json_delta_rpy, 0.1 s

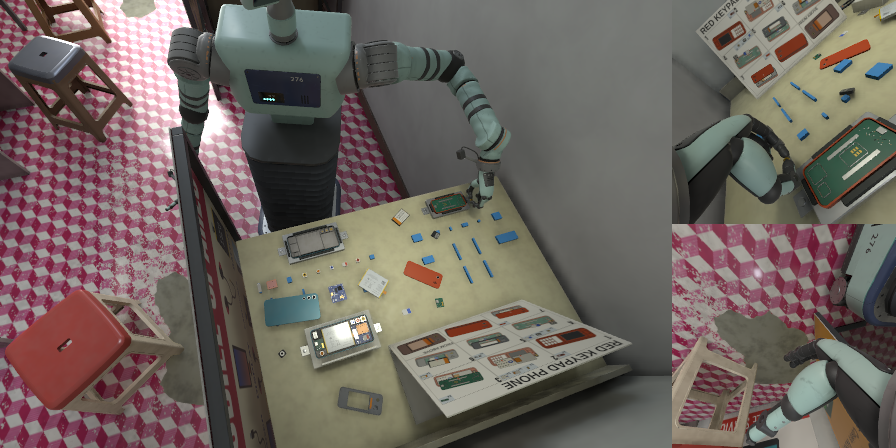R 185 -491 469, 81 -51 -27, 3 50 -87, 81, tips 13 -10 103, 18 89 104, 3 90 105. L 273 575 868, 5 -12 -99, -95 -33 -1, 1, tips 15 -29 90, 16 -47 92, 5 -38 54. Base. Camera 789 121 1759, -42 4 -91, -3 100 6

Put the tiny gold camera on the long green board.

{"right": {"position": {"x": -0.3, "y": -0.2, "z": -0.1}}, "left": {"position": {"x": -6.0, "y": -4.6, "z": -4.9}, "grip": 0.00}}
